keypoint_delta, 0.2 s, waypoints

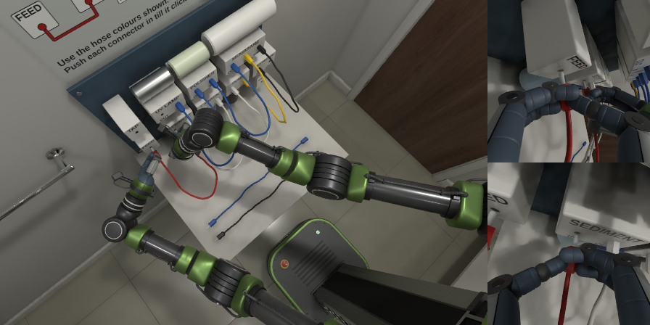R -188 791 317, -32 81 50, 53 -28 80, 0, tips 0 -10 130, 12 -1 128, -12 14 132. L -256 786 260, 20 27 94, 54 -83 12, 0, tips 0 8 129, 12 2 128, -12 -15 132. Base. Camera 991, 2 96 29, 100 -2 0

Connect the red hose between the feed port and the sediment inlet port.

R497499503500500500500500500t500505498i500499499m500484489 L497499503500501500500501500t500490495i500505494m500525478 B500500500
